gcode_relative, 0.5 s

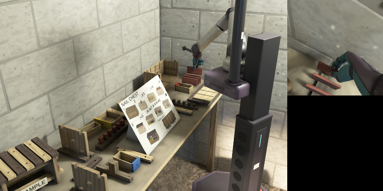R 627 -218 110, 22 2 -98, 43 -90 7, 3, tips 15 37 124, 23 55 125, 6 55 125, -10 43 56, -22 42 51. Base. Camera -1007 1295 930, 76 -49 -43, -55 -83 -3

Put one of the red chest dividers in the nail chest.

G91 G1 X-42.8 Y120.7 Z4.2 A-3.5 B-1.9 C0.0 S0.0
